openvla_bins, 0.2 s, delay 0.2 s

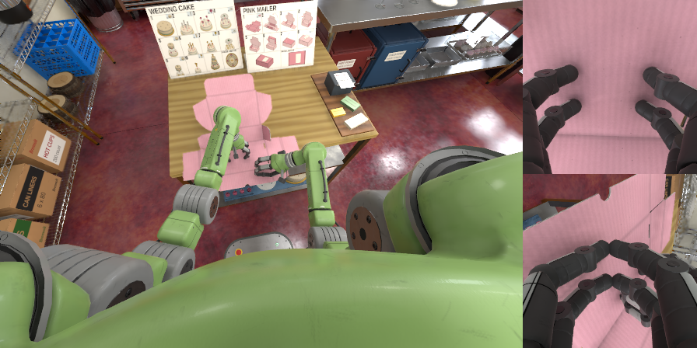R -13 -18 789, -79 22 57, -61 -36 -71, 0, tips 18 -7 146, 18 6 146, -18 9 146, -18 -4 145. L -117 -88 848, 0 41 91, -98 19 -8, 59, tips 18 38 147, 18 -37 147, -18 -37 146, -18 35 146. Base. Camera 1521, 0 -42 -91

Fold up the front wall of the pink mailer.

129 130 126 133 156 92 0 128 128 128 128 128 128 128 128 128 128 128 128 129 133 133 128 128 128 145 128 128 128 128 128 128 128 128 128 128 130 128 128 128 128
